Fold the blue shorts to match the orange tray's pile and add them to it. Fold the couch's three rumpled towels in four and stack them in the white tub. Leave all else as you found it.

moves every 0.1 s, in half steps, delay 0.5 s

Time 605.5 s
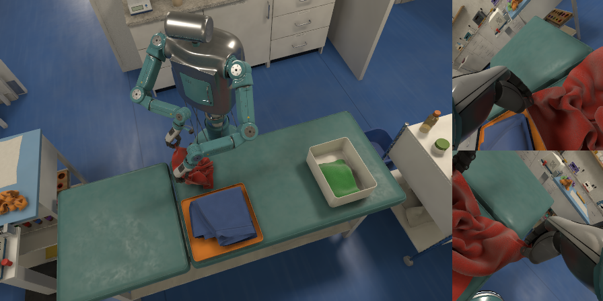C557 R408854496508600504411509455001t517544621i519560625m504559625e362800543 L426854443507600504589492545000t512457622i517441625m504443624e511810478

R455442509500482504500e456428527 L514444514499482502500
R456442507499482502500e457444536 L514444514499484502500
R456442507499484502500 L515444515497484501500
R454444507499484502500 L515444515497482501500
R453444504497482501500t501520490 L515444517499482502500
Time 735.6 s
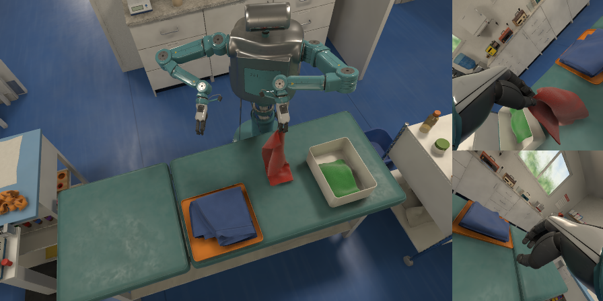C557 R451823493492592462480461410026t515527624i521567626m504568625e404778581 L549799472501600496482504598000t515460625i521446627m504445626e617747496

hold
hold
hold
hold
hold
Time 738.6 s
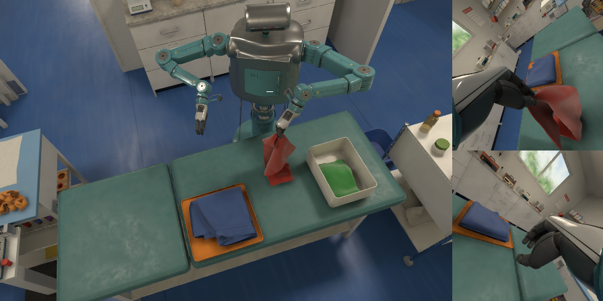C557 R451823493492592462480461410026t515527624i521567626m504568625e404778581 L549801467496600496572505569000t516460625i521445627m504446626e639756505

L490502498500540500500e487506490
L489504500500538500500e485506489
L489502500500538500500e481506488
L490504498500538500500e475514483
L488504497500538500500e473514482
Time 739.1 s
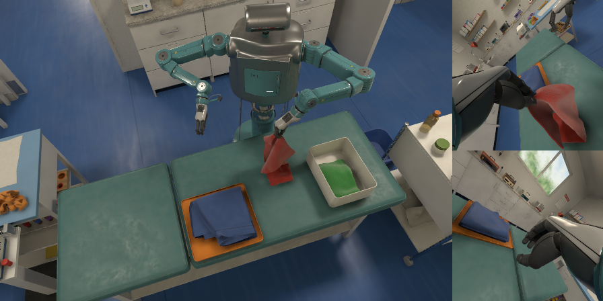C557 R451823493492592462480461410026t515527624i521567626m504568625e404778581 L548802467495600498591505541000t516460625i521446627m504446626e639759504

L489504500500534500500
L491502501500528500500
L494500500500522500500
L494500498500516500500
hold
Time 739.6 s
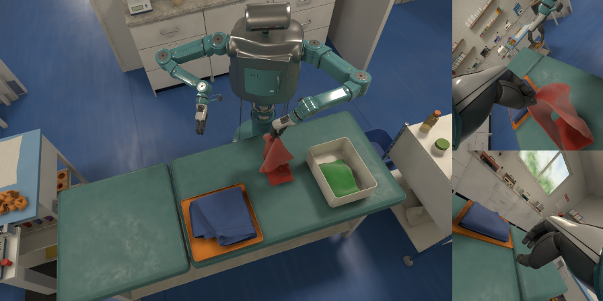C557 R451823493492592462480461410026t515527624i521567626m504568625e404778581 L545803467495600500600505507000t516460625i521446627m504446626e633762500

hold
hold
L499500502
hold
L500500500498502499500
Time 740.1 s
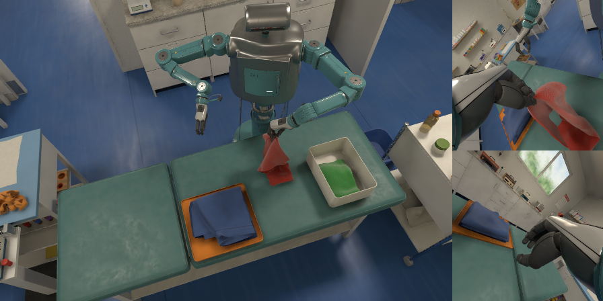C557 R451823493492592462480461410026t515527624i521567626m504568625e404778581 L543803467495600501599505486000t516459625i521446627m504446626e628763498

hold
L500500500500500500500
hold
hold
hold
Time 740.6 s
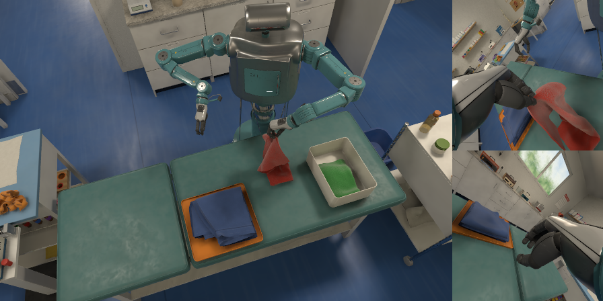C557 R451823493492592462480461410026t515527624i521567626m504568625e404778581 L543803467495600501599505485000t516459625i521446627m504446626e628763498

hold
hold
hold
hold
hold
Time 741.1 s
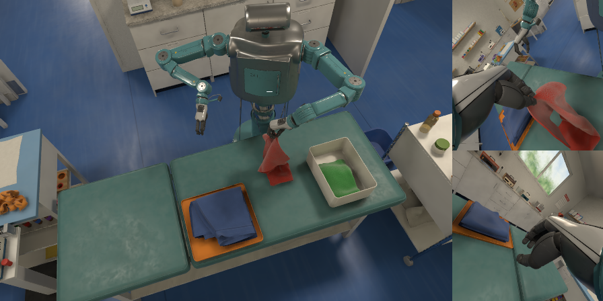C557 R451823493492592462480461410026t515527624i521567626m504568625e404778581 L543803467495600500599505485000t516459625i521446627m504446626e628763498

hold
hold
hold
hold
hold
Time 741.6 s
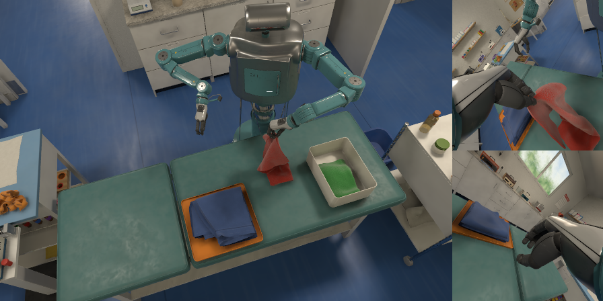C557 R451823493492592462480461410026t515527624i521567626m504568625e404778581 L543803467495600500599505485000t516459625i521446627m504446626e628763498

hold
hold
hold
hold
hold
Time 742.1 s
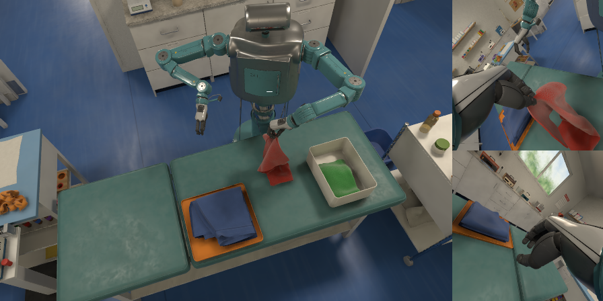C557 R451823493492592462480461410026t515527624i521567626m504568625e404778581 L543803467495600500599505485000t516459625i521446627m504446626e628763498

hold
hold
hold
hold
L497506507500504500500
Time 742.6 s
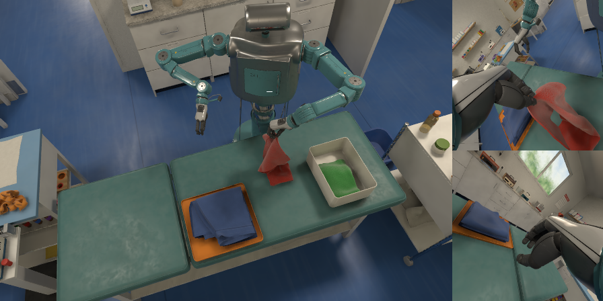C557 R451823493492592462480461410026t515527624i521567626m504568625e404778581 L543803467495600500599505485000t516459625i521446627m504446626e628763498

L496514516500508500500
L491526527500512500500
L491534533500514500500
L489536537500516500500
L489536537500518500500
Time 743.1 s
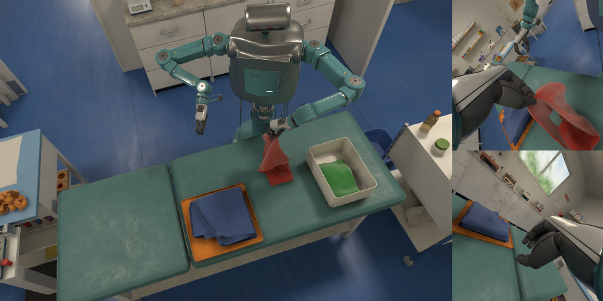C557 R451823493492592462480461410026t515527624i521567626m504568625e404778581 L543804467495600500599505484000t516459625i521446627m504446626e628764498

L489538537500518500500
L489538537500514500500e494510498
L490538535500512500500
L490538535500510500500
L492540536501508498500
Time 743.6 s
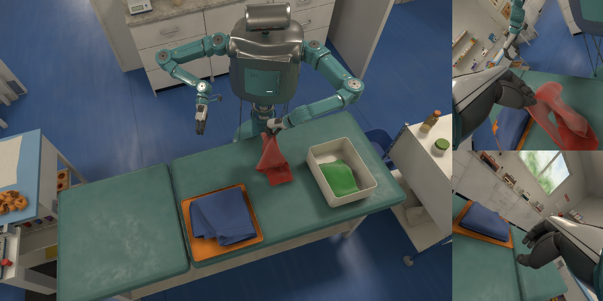C557 R451823493492592462480461410026t515527624i521567626m504568625e404778581 L541811475495600501596505473000t516459625i521446627m504446626e628767498

L492538534500508500500
L494534530500508500500
L494530524500506500500
L494522519500504500500
L496516514
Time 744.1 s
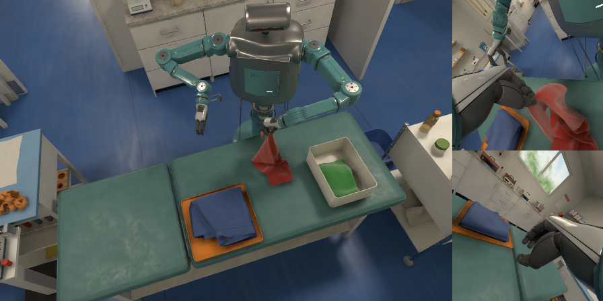C557 R451823493492592462480461410026t515527624i521567626m504568625e404778581 L538822485496600501592504461000t516459625i521446627m504446626e627772497

L499508508502502501500
hold
hold
hold
hold
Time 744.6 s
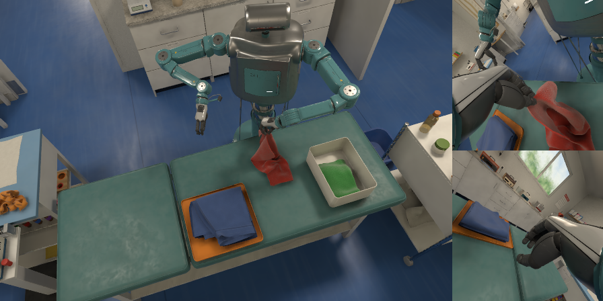C557 R451823493492592462480461410026t515527624i521567626m504568625e404778581 L536829491496600501590504457000t516459625i521446627m504446626e626775497

hold
hold
hold
hold
hold
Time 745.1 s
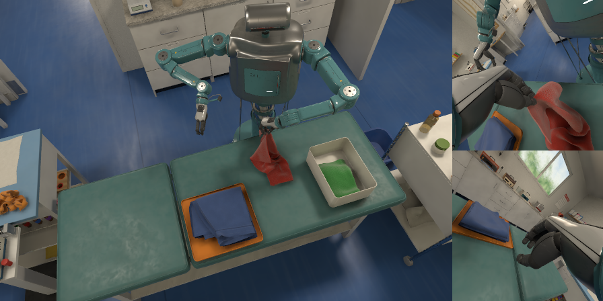C557 R451823493492592462480461410026t515527624i521567626m504568625e404778581 L536830491496600502590505456000t516459625i521446627m504446626e626776497

hold
hold
hold
hold
hold
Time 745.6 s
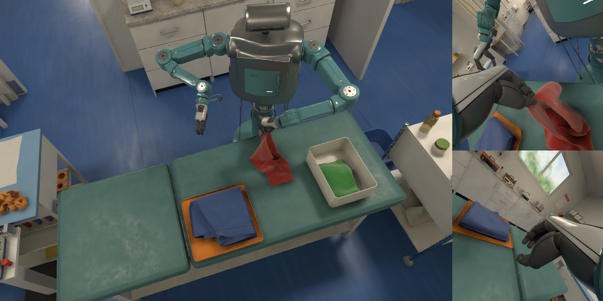C557 R451823493492592462480461410026t515527624i521567626m504568625e404778581 L536829491496600502590505456000t516459625i521446627m504446626e626776497

hold
hold
hold
hold
hold
